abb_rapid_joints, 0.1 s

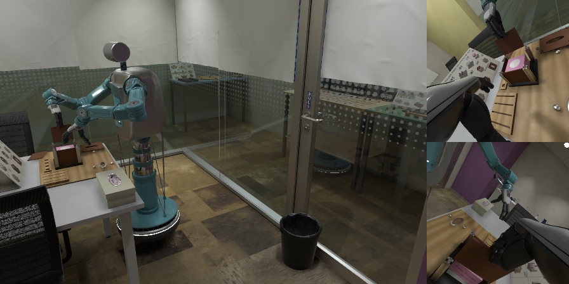R joints 53 21 -34 92 -98 87 138, 476 -54 990, -5 20 -98, 2 98 20, 0, tips 14 38 124, 22 51 126, 4 53 126. L joints 52 74 -56 125 73 -52 3, 419 251 951, 0 0 -100, -70 71 0, 96, tips 15 29 113, 22 -122 114, 4 -123 115. Torso joints 323. Base. Camera 530 2005 1517, -45 -82 -34, -87 49 -2
T_ROB_R: MoveAbsJ [53.0,21.0,-33.8,91.7,-97.9,86.6,138.1], vmax, fine, tool0;
T_ROB_R: g_MoveTo 0.0;
T_ROB_R: Set_thumb [14.4,38.2,123.9];
T_ROB_R: Set_index [22.4,51.4,126.0];
T_ROB_R: Set_middle [3.7,53.4,125.5];
T_ROB_L: MoveAbsJ [52.2,73.9,-56.3,124.9,73.5,-51.7,3.2], vmax, fine, tool0;
T_ROB_L: g_MoveTo 96.0;
T_ROB_L: Set_thumb [15.4,29.2,112.9];
T_ROB_L: Set_index [21.6,-122.0,113.6];
T_ROB_L: Set_middle [3.8,-122.7,114.8];
Set_torso [323.0];
Set_base [0.0,0.0,0.0];

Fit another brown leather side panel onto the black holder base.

T_ROB_R: MoveAbsJ [52.9,21.0,-34.0,91.8,-98.1,86.4,137.9], vmax, fine, tool0;
T_ROB_R: Set_thumb [19.4,57.2,116.9];
T_ROB_R: Set_index [20.4,39.4,121.0];
T_ROB_R: Set_middle [4.8,46.8,121.9];
T_ROB_L: Set_thumb [15.4,29.1,112.9];
T_ROB_L: Set_index [21.5,-122.6,113.7];
